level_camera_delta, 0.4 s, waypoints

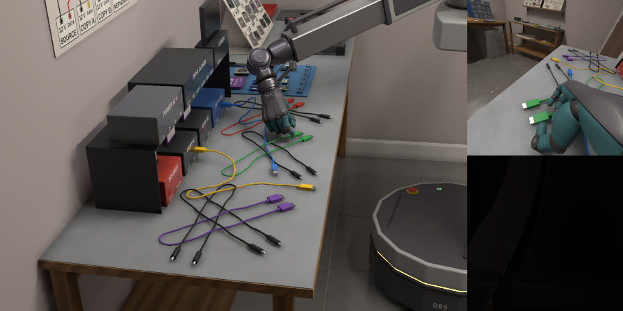R 140 763 1616, 47 88 -2, -13 5 -99, 18, tips 16 22 105, 17 74 105, 7 37 86, -8 31 78, -18 32 70. Base. Camera 777, -2 46 89, 100 4 0

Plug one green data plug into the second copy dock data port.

R502520497499500497501t500500500i500500500m500500500r500500500l501500500 B500500500
